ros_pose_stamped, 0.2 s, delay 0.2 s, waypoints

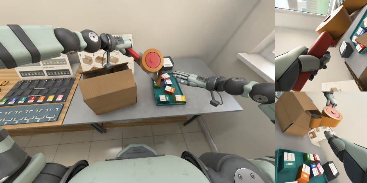R 427 -269 170, 28 30 -91, 64 65 42, 24, tips 46 87 62, 22 120 82, 3 129 86, -15 122 82. L 580 10 299, 61 -18 -77, -20 91 -37, 0, tips 44 -50 90, 17 -30 91, 4 -21 67, -7 -18 64. Base. Head -4 54. Camera 127 -7 559, 59 -4 -81, -7 -100 0
right_pose: {position: {x: 0.4271, y: -0.2693, z: 0.1695}, orientation: {x: 0.368, y: 0.905, z: 0.198, w: 0.077}}
right_gripper: {position: 0.0244}
right_thumb: {thumb_x: 0.0464, thumb_y: 0.0872, thumb_z: 0.0622}
right_index: {index_x: 0.0222, index_y: 0.1200, index_z: 0.0817}
right_middle: {middle_x: 0.0035, middle_y: 0.1286, middle_z: 0.0859}
right_ring: {ring_x: -0.0146, ring_y: 0.1216, ring_z: 0.0824}
left_pose: {position: {x: 0.5795, y: 0.0099, z: 0.2992}, orientation: {x: -0.155, y: 0.929, z: -0.147, w: 0.302}}
left_gripper: {position: 0.0000}
left_thumb: {thumb_x: 0.0438, thumb_y: -0.0496, thumb_z: 0.0895}
left_index: {index_x: 0.0169, index_y: -0.0299, index_z: 0.0913}
left_middle: {middle_x: 0.0038, middle_y: -0.0214, middle_z: 0.0672}
left_ring: {ring_x: -0.0070, ring_y: -0.0176, ring_z: 0.0642}
base: {forward: 0.0000, left: 0.0000, turn_left: 0.000}
head: {pan: -0.069, tilt: 0.935}

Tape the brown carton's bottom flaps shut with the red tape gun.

right_pose: {position: {x: 0.4271, y: -0.2693, z: 0.1699}, orientation: {x: 0.369, y: 0.904, z: 0.200, w: 0.076}}
right_gripper: {position: 0.0247}
right_index: {index_x: 0.0221, index_y: 0.1196, index_z: 0.0821}
right_middle: {middle_x: 0.0035, middle_y: 0.1288, middle_z: 0.0857}
right_ring: {ring_x: -0.0147, ring_y: 0.1217, ring_z: 0.0822}
left_pose: {position: {x: 0.5791, y: 0.0097, z: 0.3010}, orientation: {x: -0.157, y: 0.929, z: -0.152, w: 0.298}}
left_thumb: {thumb_x: 0.0429, thumb_y: -0.0606, thumb_z: 0.0820}
left_index: {index_x: 0.0169, index_y: -0.0291, index_z: 0.0907}
left_middle: {middle_x: 0.0036, middle_y: -0.0215, middle_z: 0.0627}
left_ring: {ring_x: -0.0072, ring_y: -0.0178, ring_z: 0.0591}
base: {forward: -0.0005, left: -0.0001, turn_left: 0.000}
